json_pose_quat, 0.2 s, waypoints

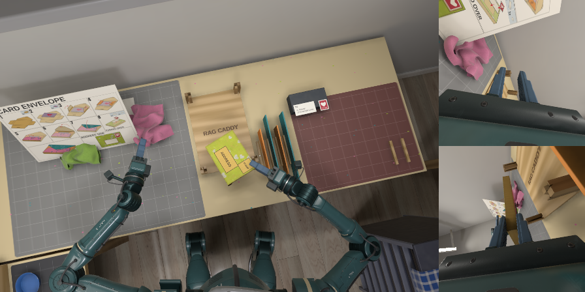R 508 -72 953, 51 82 -25, -13 -21 -97, 19. L 578 325 978, 95 -9 -32, 26 -38 89, 25. Base. Camera 388 53 2092, 16 0 -99, 0 -100 0
{"right": {"position": [0.508, -0.072, 0.953], "rotation": [0.591, -0.758, 0.220, -0.168], "gripper": 0.019}, "left": {"position": [0.578, 0.325, 0.978], "rotation": [0.355, 0.687, 0.431, 0.465], "gripper": 0.025}, "base": [0.000, 0.000, 0.000]}

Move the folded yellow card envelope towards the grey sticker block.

{"right": {"position": [0.508, -0.071, 0.953], "gripper": 0.017}, "left": {"position": [0.578, 0.326, 0.977]}, "base": [0.013, -0.033, -0.032]}
